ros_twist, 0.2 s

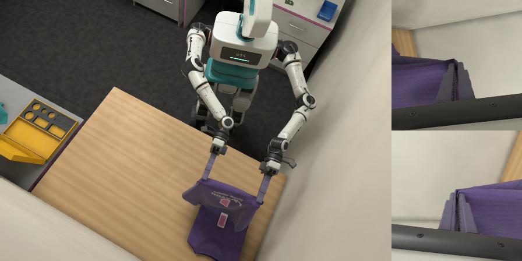R 807 -67 1205, 96 -19 -21, -20 4 -98, 6. L 855 178 1206, 96 -19 -21, 20 -4 98, 6. Base. Camera 1169 -137 2456, -41 -1 -91, -19 98 8

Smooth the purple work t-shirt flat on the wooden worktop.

right_twist: {linear: {x: 0.000, y: 0.000, z: 0.000}, angular: {x: 0.00, y: 0.00, z: 0.00}}
right_gripper: {position: 0.007}
left_twist: {linear: {x: 0.000, y: 0.002, z: 0.002}, angular: {x: 0.02, y: -0.02, z: 0.00}}
left_gripper: {position: 0.006}
cmd_vel: {linear: {x: 0.000, y: 0.000}, angular: {z: 0.00}}
